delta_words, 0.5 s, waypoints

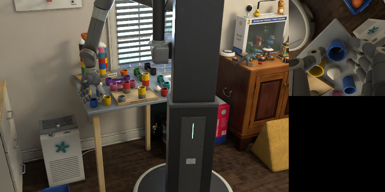R -308 755 1580, 0 100 1, -91 0 42, 52, tips 0 -39 176, 30 37 178, 0 36 178, -30 37 178. Base. Camera 1526, -1 42 91, 100 1 0

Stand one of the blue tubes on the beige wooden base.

R right 1 down 2 tipaway 0 close 12t500507499i500496500m500495500r500496500 B500500500
